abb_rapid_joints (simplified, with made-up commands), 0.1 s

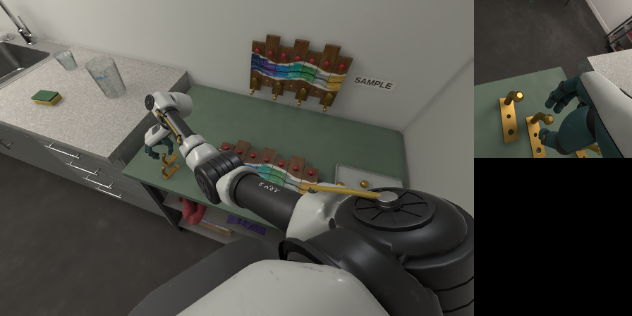R joints 48 -8 49 29 -83 -70, 601 -48 63, 0 0 -100, 26 97 0, 30, tips 15 24 124, 23 69 126, 6 70 126, -10 40 66, -21 40 59. Torso joints 441. Base. Head -31 54. Camera 56 -40 685, 50 -31 -81, -52 -85 0
MoveAbsJ [48.1,-8.5,48.6,28.5,-83.3,-69.5], v10, fine, tool0;
g_MoveTo 30.2;
Set_thumb [14.8,24.3,124.5];
Set_index [23.3,69.1,125.5];
Set_middle [5.8,69.9,125.5];
Set_ring [-10.0,40.2,65.9];
Set_little [-21.1,39.6,59.1];
Set_torso [441.5];
Set_base [0.0,0.0,0.0];
Set_head [-31.5,53.9];

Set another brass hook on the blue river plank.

MoveAbsJ [48.2,-8.4,48.1,28.6,-82.8,-69.8], v20, fine, tool0;
Set_thumb [14.7,24.0,124.5];
Set_middle [5.8,70.7,125.6];
Set_ring [-10.0,40.2,65.2];
Set_little [-20.9,39.6,59.3];
Set_base [0.0,0.1,0.0];
